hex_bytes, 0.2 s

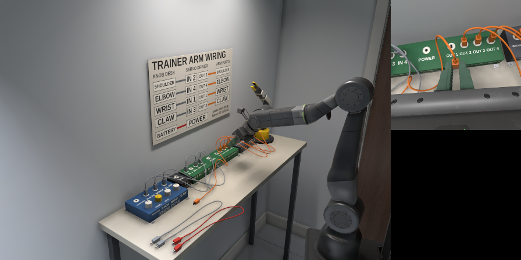R 163 542 1312, -53 74 41, 65 5 76, 11. Base. Camera 1463, 0 34 94, 100 1 0

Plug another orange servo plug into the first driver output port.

85A7B493C7FC86575EFFF800800800
